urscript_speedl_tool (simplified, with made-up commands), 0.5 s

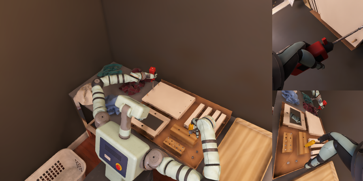R 250 1072 753, 0 100 0, -8 0 100, 81, tips 13 -11 103, 17 89 104, 4 90 105. L 42 1136 1377, 40 32 86, -91 2 42, 17, tips 7 -17 106, 18 -52 102, 4 -41 99. Base. Camera 1373, -6 69 72, 100 9 0

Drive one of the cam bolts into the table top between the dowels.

right: speedl(in_tool([0.000, 0.000, 0.000, 0.00, 0.00, 0.00]), a=5)
right: rq_move(0)
right: set_thumb([0.000, 0.000, 0.000])
right: set_index([0.000, 0.000, 0.000])
right: set_middle([0.000, 0.000, 0.000])
left: speedl(in_tool([0.003, 0.000, 0.002, 0.00, 0.00, 0.00]), a=5)
left: rq_move(248)
left: set_thumb([0.000, 0.000, 0.000])
left: set_index([0.000, 0.000, 0.000])
left: set_middle([0.000, 0.000, 0.000])
set_base([0.000, 0.000, 0.000])
